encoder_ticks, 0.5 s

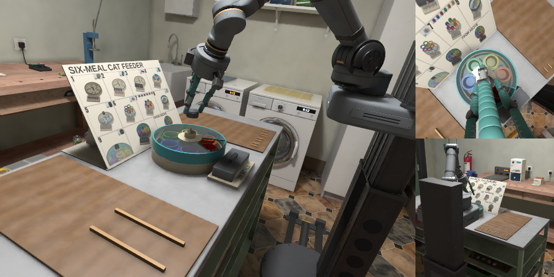R joints -65 31 40 96 -51 46 53, 563 297 185, 37 -24 -90, -8 -97 22, 48. Torso joints 880. Base. Camera 223 1006 409, 33 -86 -39, -91 -40 13
1303,2403,2504,3141,1469,2577,2656,48,880,0,0,2048

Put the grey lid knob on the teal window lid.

1280,2432,2546,3158,1418,2513,2748,39,880,0,0,2048
